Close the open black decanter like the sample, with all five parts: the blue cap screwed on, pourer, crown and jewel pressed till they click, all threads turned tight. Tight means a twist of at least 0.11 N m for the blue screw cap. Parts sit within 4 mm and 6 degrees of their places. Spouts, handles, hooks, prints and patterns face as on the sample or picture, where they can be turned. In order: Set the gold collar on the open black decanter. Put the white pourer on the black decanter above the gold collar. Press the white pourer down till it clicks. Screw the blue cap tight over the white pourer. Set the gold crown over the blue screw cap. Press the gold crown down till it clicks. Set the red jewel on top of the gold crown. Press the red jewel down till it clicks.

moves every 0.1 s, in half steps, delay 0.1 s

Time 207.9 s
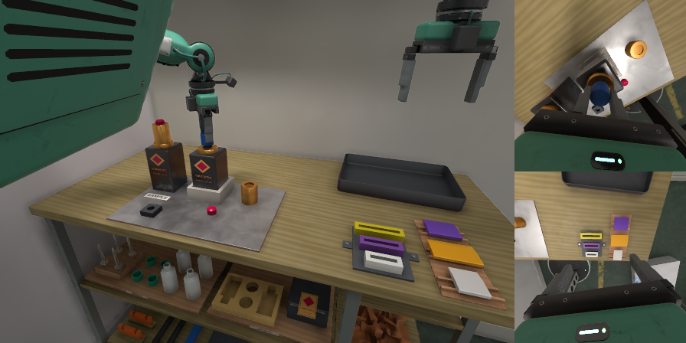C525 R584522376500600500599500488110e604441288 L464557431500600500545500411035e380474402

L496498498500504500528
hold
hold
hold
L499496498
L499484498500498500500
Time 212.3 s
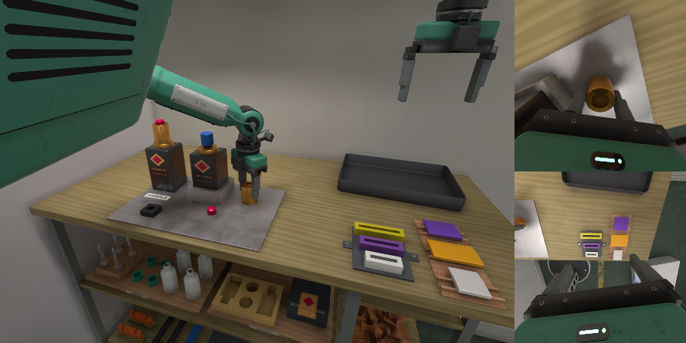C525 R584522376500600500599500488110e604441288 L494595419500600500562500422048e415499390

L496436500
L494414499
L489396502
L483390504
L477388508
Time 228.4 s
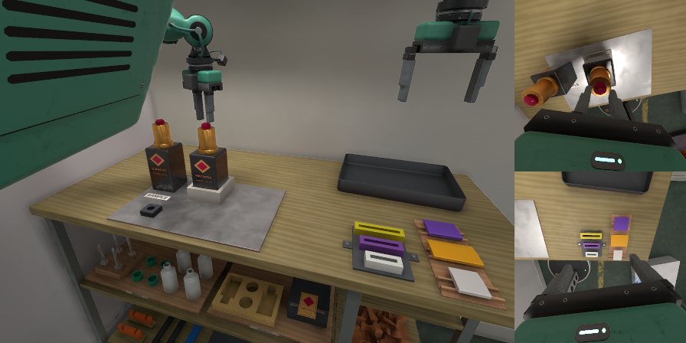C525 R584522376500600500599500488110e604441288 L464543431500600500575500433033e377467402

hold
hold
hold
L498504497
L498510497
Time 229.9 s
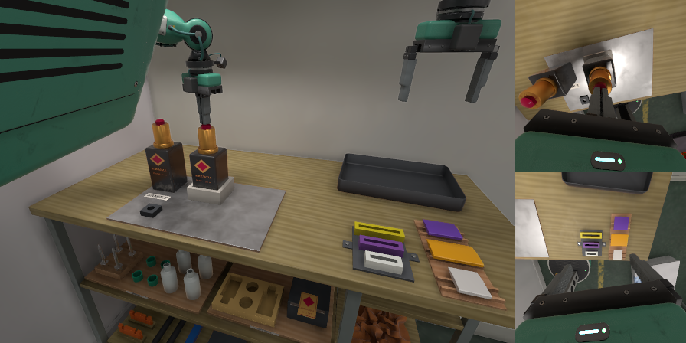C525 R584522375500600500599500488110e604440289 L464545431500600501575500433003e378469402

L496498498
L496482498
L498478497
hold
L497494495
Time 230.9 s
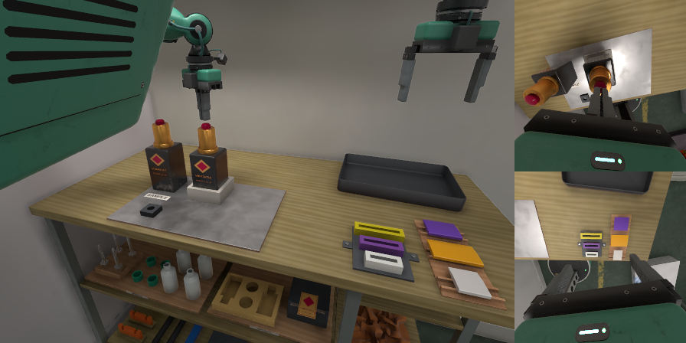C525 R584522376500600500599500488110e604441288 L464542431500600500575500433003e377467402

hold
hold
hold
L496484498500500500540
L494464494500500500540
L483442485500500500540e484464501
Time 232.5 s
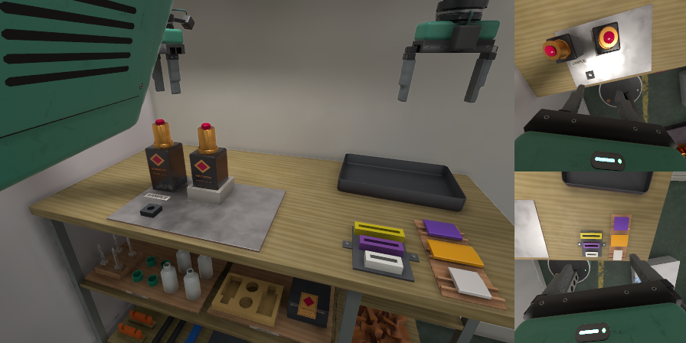C525 R584522376500600500599500488110e604441288 L447521413500600500575500433060e356453398

hold
hold
hold
hold
hold
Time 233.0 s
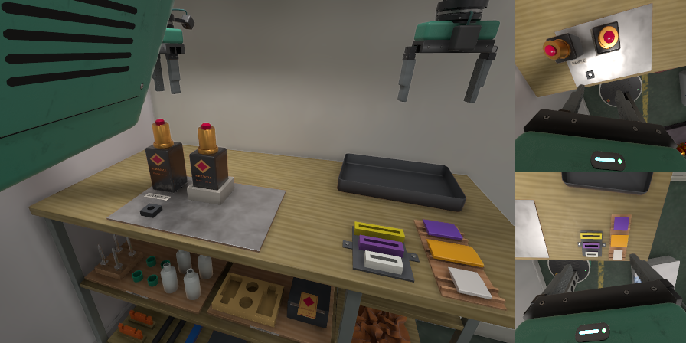C525 R584522376500600500599500488110e604441288 L447521413500600500575500433060e356453398

hold
hold
hold
hold
hold
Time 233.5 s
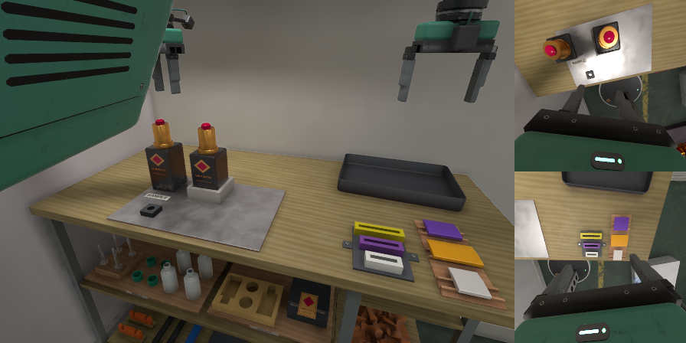C525 R584522376500600500599500488110e604441288 L447521413500600500575500433060e356453398

done
